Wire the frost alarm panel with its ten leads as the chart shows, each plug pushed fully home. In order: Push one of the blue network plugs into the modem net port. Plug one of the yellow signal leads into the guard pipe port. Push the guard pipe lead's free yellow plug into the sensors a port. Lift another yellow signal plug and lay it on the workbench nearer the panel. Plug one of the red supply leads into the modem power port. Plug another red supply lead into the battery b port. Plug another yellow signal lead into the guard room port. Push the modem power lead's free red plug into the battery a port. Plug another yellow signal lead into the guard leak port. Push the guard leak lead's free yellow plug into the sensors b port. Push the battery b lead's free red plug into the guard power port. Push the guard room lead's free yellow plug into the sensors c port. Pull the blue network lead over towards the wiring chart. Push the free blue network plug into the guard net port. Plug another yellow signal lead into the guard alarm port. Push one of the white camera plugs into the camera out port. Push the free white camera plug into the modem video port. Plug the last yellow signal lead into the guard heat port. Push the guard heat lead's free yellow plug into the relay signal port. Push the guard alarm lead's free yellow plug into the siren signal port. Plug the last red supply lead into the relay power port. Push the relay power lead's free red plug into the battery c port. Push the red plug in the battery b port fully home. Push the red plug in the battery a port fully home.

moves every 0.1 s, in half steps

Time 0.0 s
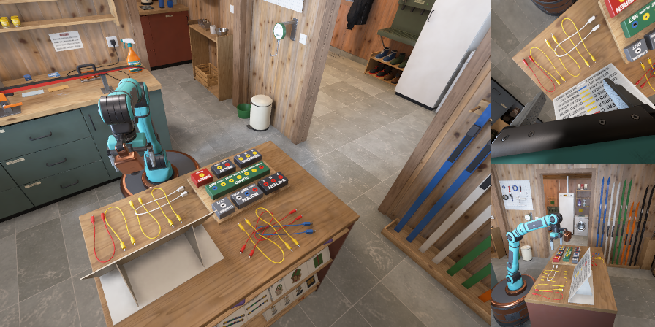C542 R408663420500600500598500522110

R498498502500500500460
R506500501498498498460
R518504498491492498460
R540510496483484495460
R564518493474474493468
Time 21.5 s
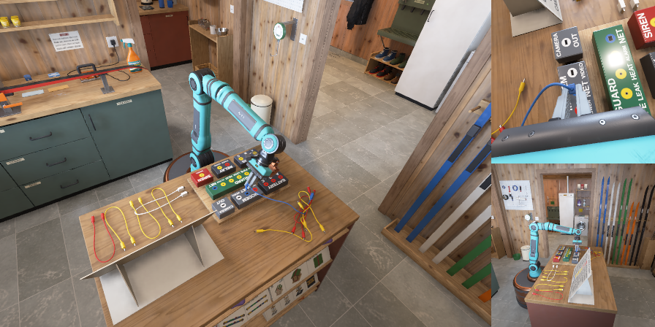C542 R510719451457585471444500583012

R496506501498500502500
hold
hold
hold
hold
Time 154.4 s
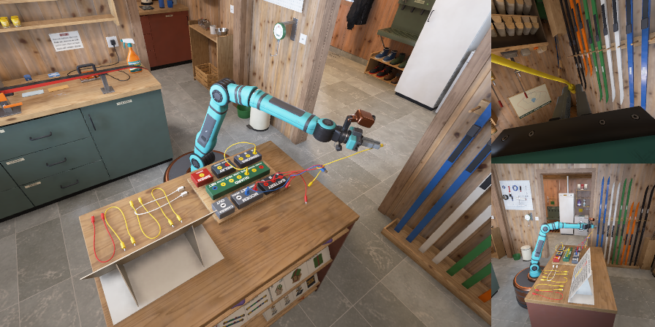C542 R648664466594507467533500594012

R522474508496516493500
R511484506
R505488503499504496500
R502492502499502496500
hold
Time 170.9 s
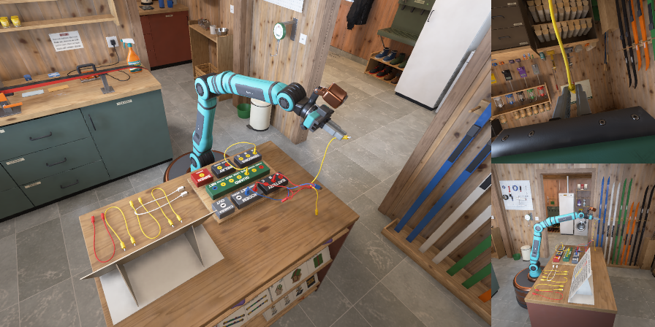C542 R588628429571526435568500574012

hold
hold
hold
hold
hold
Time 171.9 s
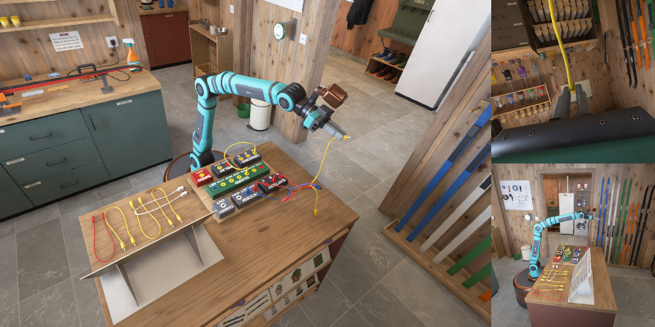C542 R588628429571526435568500574012

hold
hold
hold
hold
hold
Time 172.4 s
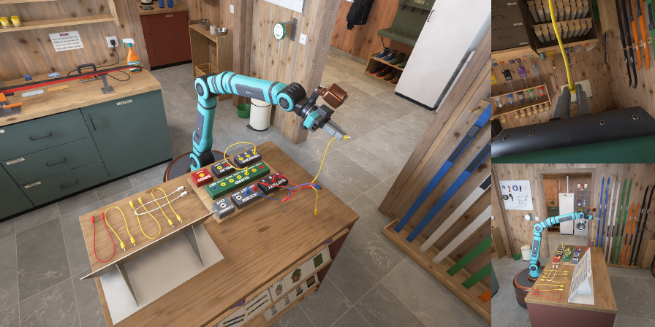C542 R588628429571526435568500574012

R496506503
R495518505
R491540508
R490558510
R486584513
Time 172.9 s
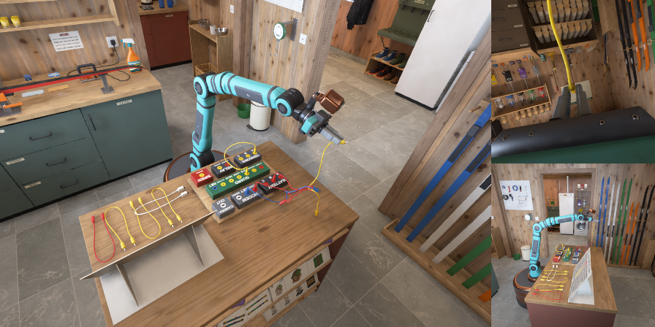C542 R587634429571525435568500574012

R483602516
R481618518
R480624521502498502500
R475620528508496507500
R471614537513490514500
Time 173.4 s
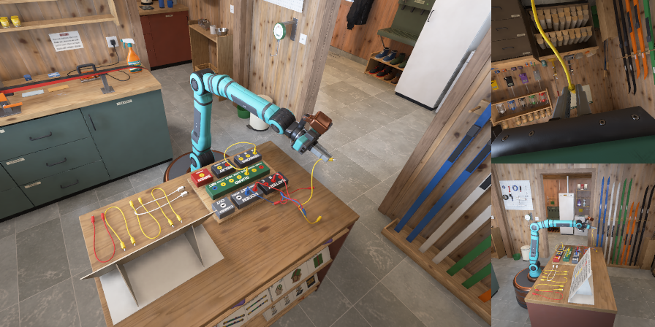C542 R584660433572527436567500575012

R462598553519480525500
R451584570526470537500
R437568587533458550500
R423556602537448560500
R407550614534438566500
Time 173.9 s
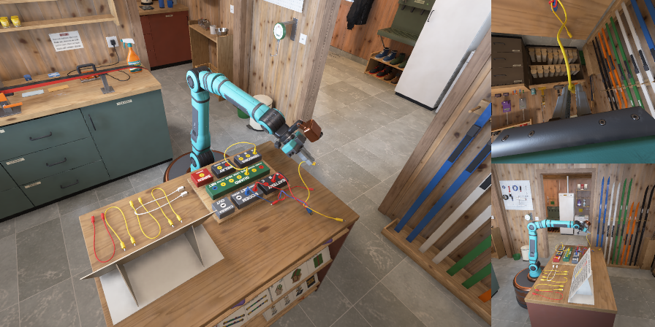C542 R573676449572559462546501589011

R396550618529432570500
R386554620521426571500
R380554619515422570500
R373556615507420570500
R372554611501420571500
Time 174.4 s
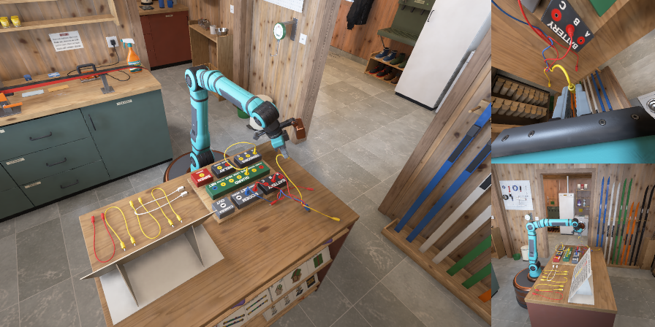C542 R550688472544590501494502600011

R378552601493426573500
R386548587484434577500
R398544570474446581500
R411538553466456583500
R426534538461470586500
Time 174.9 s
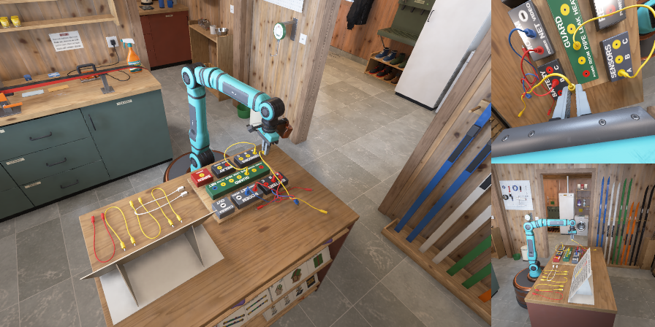C542 R531698487497600497455501589011

R440530525455478585500
R454532516455486577500
R466538511458490564500
R475550507467494548500
R483560506476496534500
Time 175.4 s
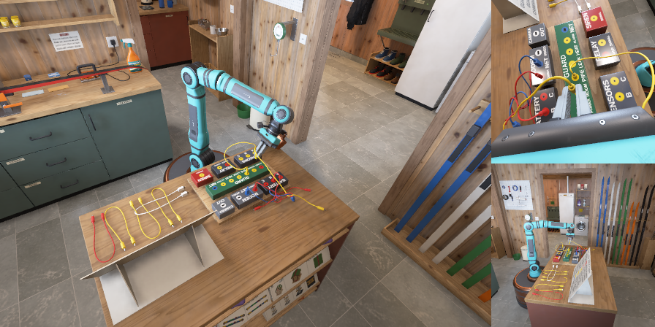C542 R521708491449579466445500583011

R489564504486496519500
R495560503494498509500
R496546503
R498532500
R498516500
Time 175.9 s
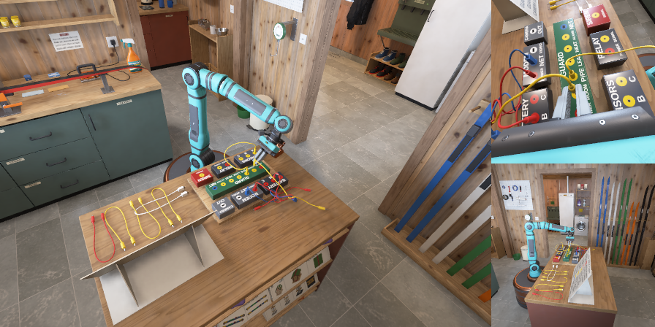C542 R520718491445574463444500583011

R498508500
hold
hold
hold
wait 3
R498502502
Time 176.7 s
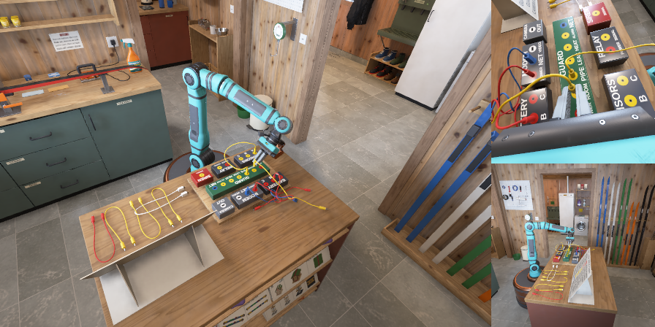C542 R520719491445575463444500583011

R499506504500500498500
R499510504
R498510502
R496510503
R498512502
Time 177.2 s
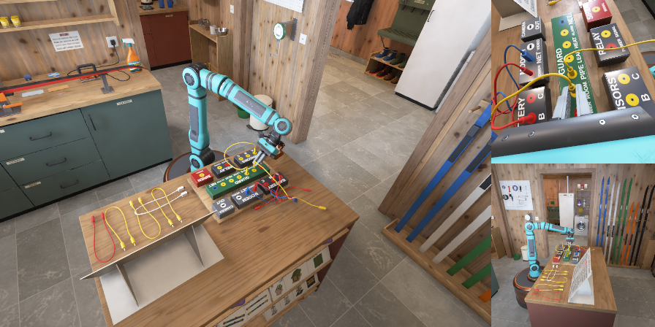C542 R520722491445575463444500583011

R496512503
R498512500
R498512500
R498512500
R498512502
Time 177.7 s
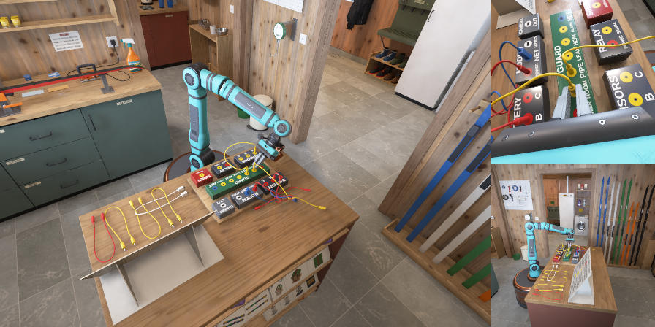C542 R520724491445575463444500583011

R498514502
R498514502
R498516502
R498516502
R498518502
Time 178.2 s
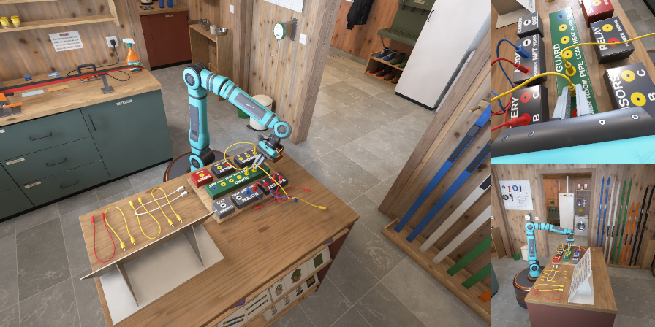C542 R520727491445574462444501583012

R498522500
R498520500
hold
R498498500502500498500
hold
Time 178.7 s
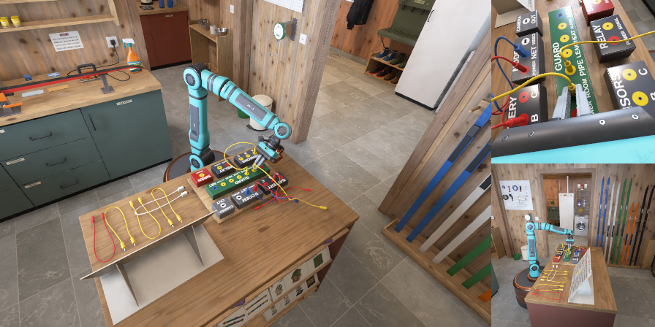C542 R520728491444574462444500583012

hold
hold
hold
hold
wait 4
R498496502500500498512
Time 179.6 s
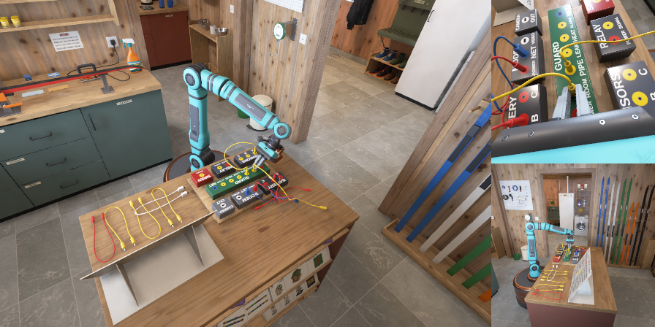C542 R520728491445575462444500583012

hold
hold
R498498500500500500500
hold
hold
hold
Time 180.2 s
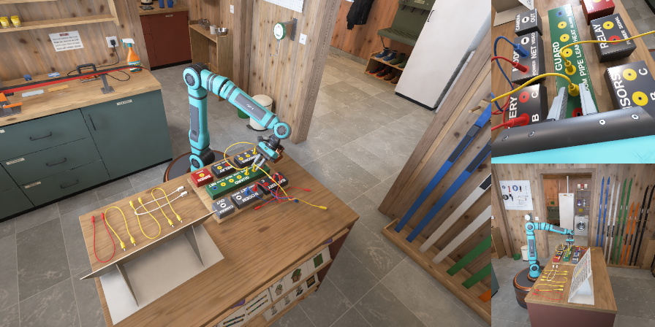C542 R520727491445575463444501583024

R499492504
R504486507
R508474511
R515462513
R519442512
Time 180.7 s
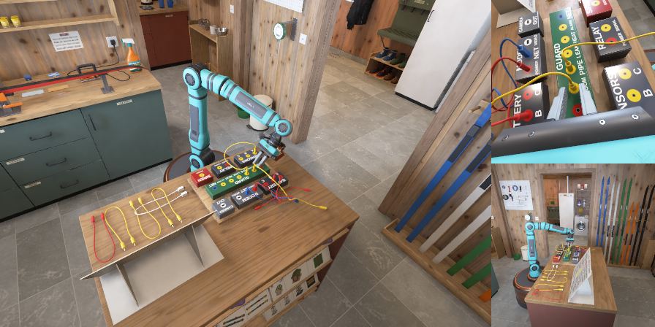C542 R522723493446575462444501583024

R521422510503502495500
R527404501509508486500
R532396489515514474514
R548400476522524461500
R565412468526532450500
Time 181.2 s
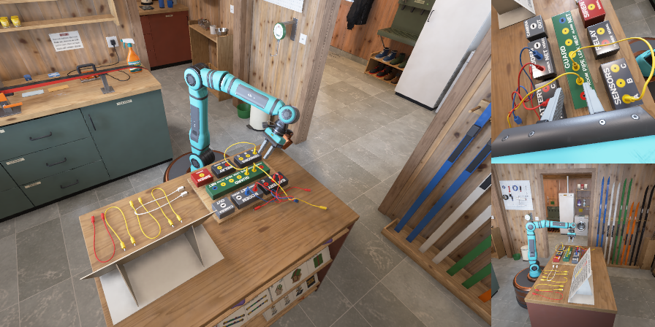C542 R530705491455586474452501587038

R588436463528544439500
R608458461526554431500
R629484463519564426500
R642504466513572426500
R647520469507574425500
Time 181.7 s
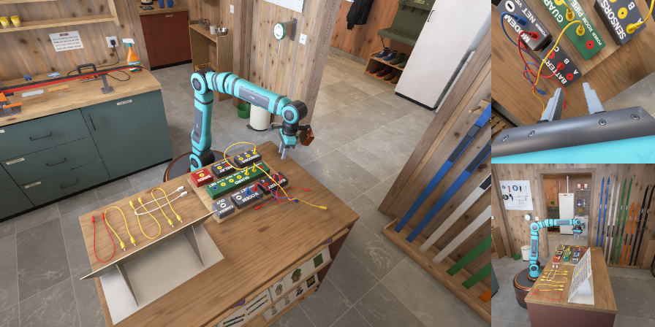C542 R554699484496600498491501600038

R644530468500574424500
R633534462492572422500
R618538457483570420500
R599544455475564421500
R580548454468556425500
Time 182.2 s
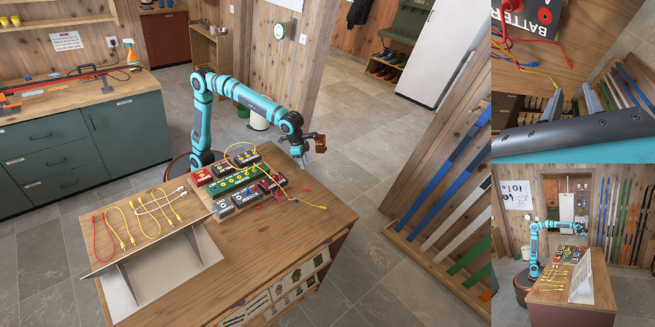C542 R579707475543588481540500592038

R561554461468546435500
R546560466470536447500
R528560478476526462500
R518556486483518477500
R507544494489510488500
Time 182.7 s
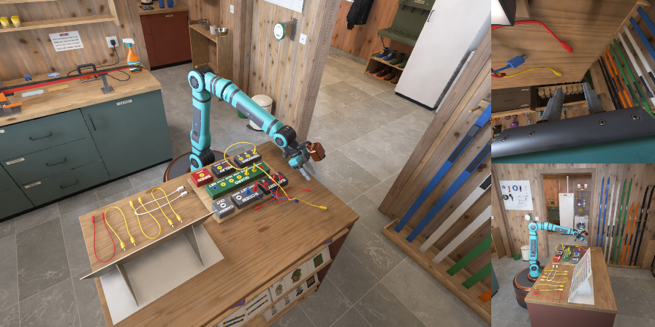C542 R587718469560568457558500581038

R502530500
R498516500
R498508502
R498504502
hold
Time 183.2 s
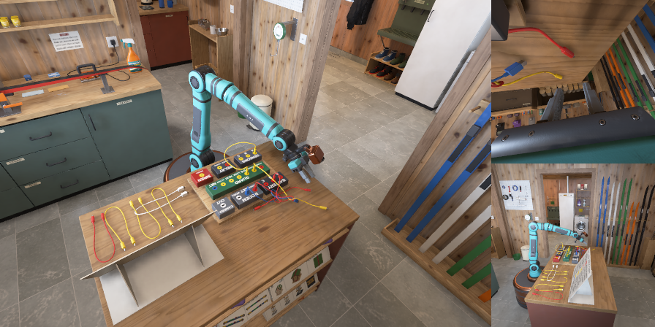C542 R588723469560565455560500580038

hold
hold
R496508501
R496522503
R496546503
R496564503
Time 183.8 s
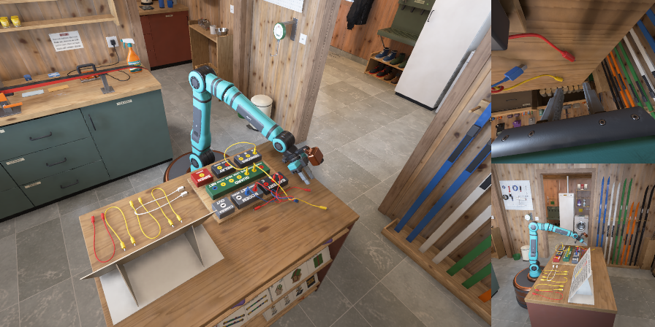C542 R588726469561565455560500580038

R496574503
R496570503
R496558503
R498542502
R498526502
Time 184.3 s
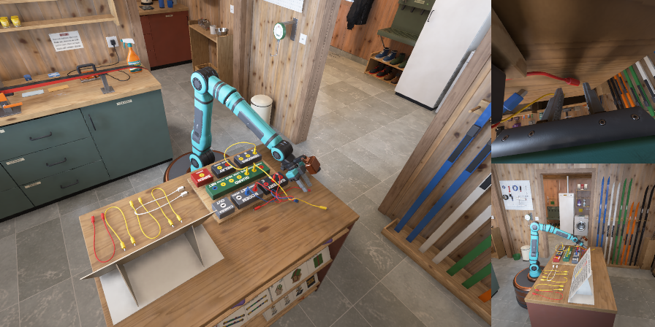C542 R588740469560565455560500580038

R498512502
hold
hold
R498498500500500500462
hold
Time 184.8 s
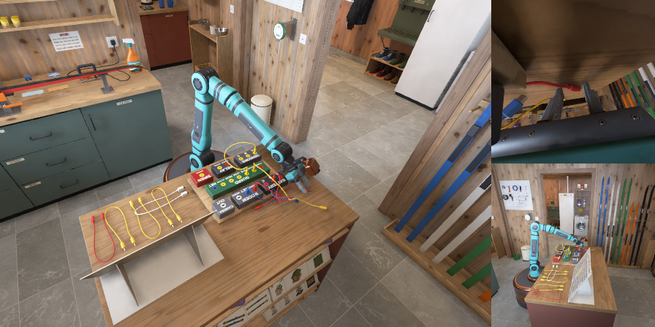C542 R588742469560565455560500580027

R498496500
hold
R498494502
R498486502
R498474502
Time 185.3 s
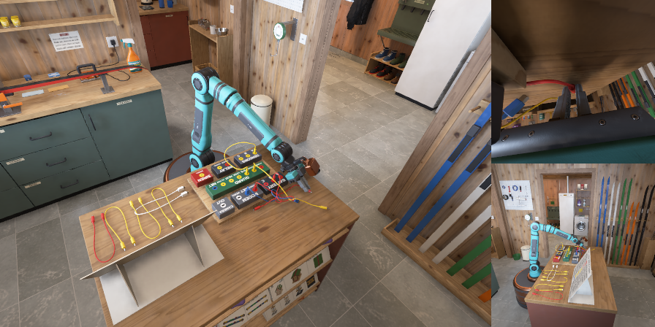C542 R588742469560565455560500580012

R498456500
R498442500
R496442501
R496452503
R498468502
